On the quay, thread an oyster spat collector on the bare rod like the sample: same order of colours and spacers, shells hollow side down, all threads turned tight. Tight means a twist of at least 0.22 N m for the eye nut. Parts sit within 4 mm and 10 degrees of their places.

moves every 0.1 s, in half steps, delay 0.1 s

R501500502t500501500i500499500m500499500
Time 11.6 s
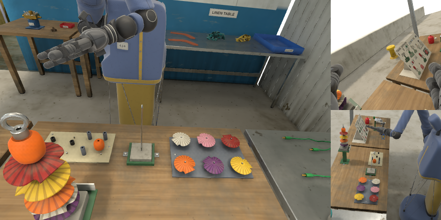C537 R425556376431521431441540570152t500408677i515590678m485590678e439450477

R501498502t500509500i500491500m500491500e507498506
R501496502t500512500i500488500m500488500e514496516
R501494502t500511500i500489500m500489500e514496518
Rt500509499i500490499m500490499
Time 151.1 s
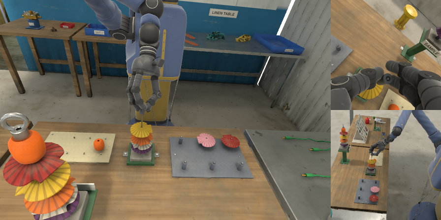C537 R491597380500574433419460457004t500485676i515509677m485515678e399485470

R501566502t500504499e508530471
R503550505500498500500e504524476
R501536502e502518484
R501520502e503512490
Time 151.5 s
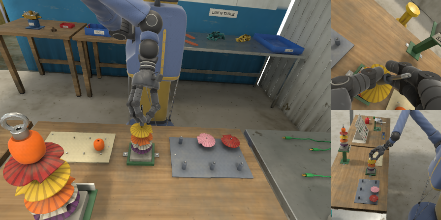C537 R491610380500574433419460456004t500485676i515509677m485515678e401491464

R501508502i500501500
Rt500503499m500494498
hold
Rm500495498
Rt500501499m500497499
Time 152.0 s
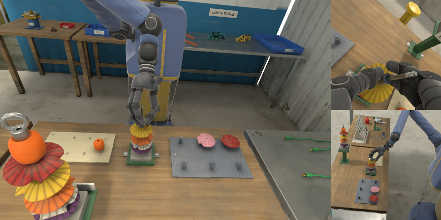C537 R491612380500574433419460456005t500485677i515509677m485515678e401492463

Rt500501500m500499500
Rt500499500i500501500m500501500
Rt500497500i500503500m500503500
Rt500496500i500505500m500504500
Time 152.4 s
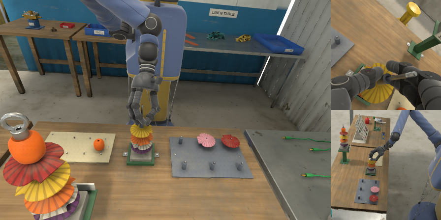C537 R491612380500574433419460456006t500484677i515510677m485516679e401492463

Rt500492500i500510501m500508500
Rt500485500i500518501m500515500
Rt500479500i500525501m500521500
Rt500474500i500527501m500526500
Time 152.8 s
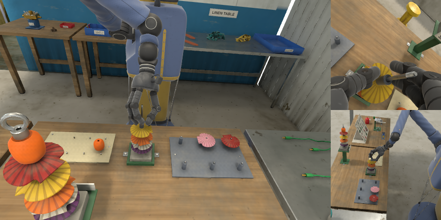C537 R491612380500574433419460456018t500478677i515516677m485521679e401492463

Rt500473499i500530500m500528499
Rt500476499i500526500m500524499
hold
Rt500492500
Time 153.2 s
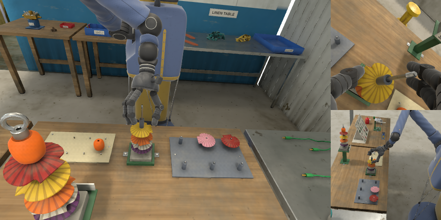C537 R491612380500574433419460456086t500445676i515552678m485554678e401492463

hold
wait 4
R501498502
R501496502
R499494502
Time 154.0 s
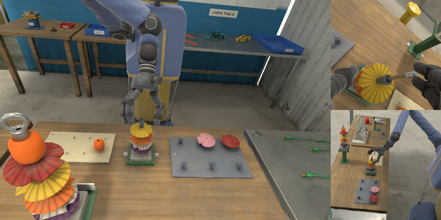C537 R491612380500574433419460456102t500437676i515561678m485561678e401492463

R499492502
R498490501
R498488501
R495484503
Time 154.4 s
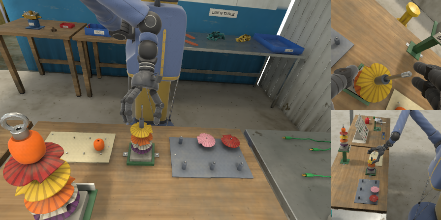C537 R490610380500574433419460456102t500437676i515561678m485561678e400492464

R495482503
R497482510
R498486522
R498488539
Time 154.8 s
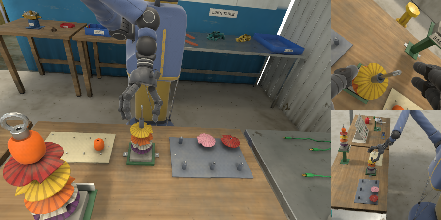C537 R489607381500574433419461456102t500437676i515561678m485561678e398490466

R498486555
R505484567e504470526
R515486578
R537496572501500498500
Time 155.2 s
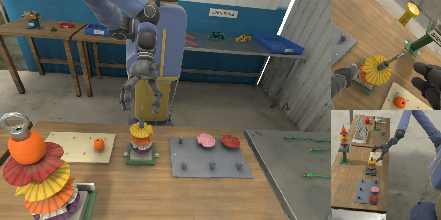C537 R488603392501574433419461456102t500437676i515561678m485561678e397485470

R565510554501500496500
R588526533502498494500e576500476
R599534517500496492500e578512469
R603534508501494490500e572522463
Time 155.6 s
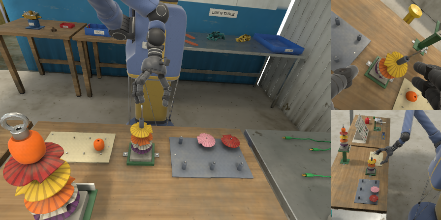C537 R501605403503574433418463455102t500437676i515561678m485561678e408482469

R602536506501494488500e566528461
R601536508499494487500e565532463
R603536508499492487500e565536465
R603536508499492487500e564536467
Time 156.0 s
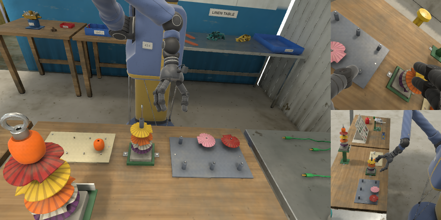C537 R523613404511574433417470453102t500437676i515561678m485561678e424487462

R601536508499494487500e564538469
R604536506498494485500e564542469
R602536506497494487500e561544470
R601536508499494487500e561546472
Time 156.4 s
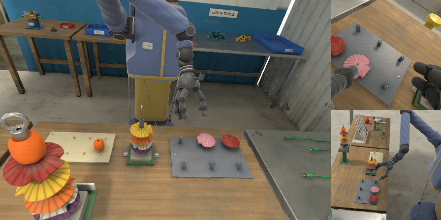C537 R545620406521572434417477449102t500437676i515561678m485561678e439495455

R601536508499494487500e560546474
R602536506497494487500e562546477
R602538506499494487500e563548479
R600536505499494489500e566548486
